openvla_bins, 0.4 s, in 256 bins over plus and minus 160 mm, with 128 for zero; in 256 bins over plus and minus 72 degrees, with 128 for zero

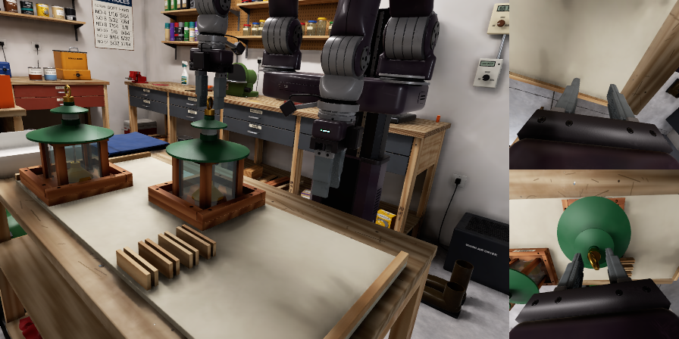R -108 -163 795, -7 95 31, 85 22 -49, 42. L 133 28 603, -7 95 31, 52 -23 82, 52. Base. Camera 1175, 7 -95 -31

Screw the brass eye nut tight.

128 128 128 134 42 100 115 128 128 128 128 128 128 141 128 128 128
